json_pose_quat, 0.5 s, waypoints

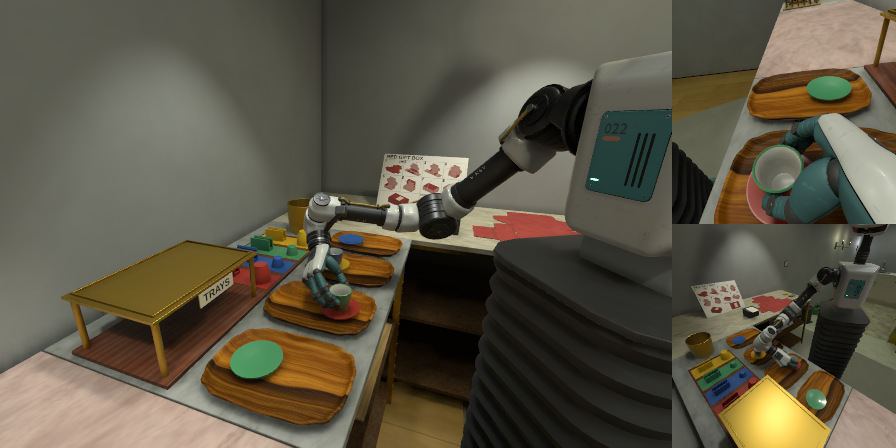R 401 -307 44, -50 49 -72, 70 71 0, 43, tips 15 16 124, 25 74 125, 6 74 125, -10 40 60, -21 39 54. Base. Camera 530 321 445, -17 -93 -32, -98 18 2
{"arm": {"position": [0.401, -0.307, 0.044], "rotation": [0.348, -0.351, -0.857, -0.144], "gripper": 0.043, "thumb": [0.015, 0.016, 0.124], "index": [0.025, 0.074, 0.125], "middle": [0.006, 0.074, 0.125], "ring": [-0.010, 0.040, 0.060], "little": [-0.021, 0.039, 0.054]}, "base": [0.000, 0.000, 0.000]}

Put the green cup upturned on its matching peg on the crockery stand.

{"arm": {"position": [0.400, -0.307, 0.054], "rotation": [0.090, -0.380, -0.920, -0.037], "gripper": 0.029, "thumb": [0.016, 0.033, 0.121], "index": [0.023, 0.066, 0.124], "middle": [0.006, 0.065, 0.123], "ring": [-0.010, 0.041, 0.057], "little": [-0.021, 0.041, 0.052]}}
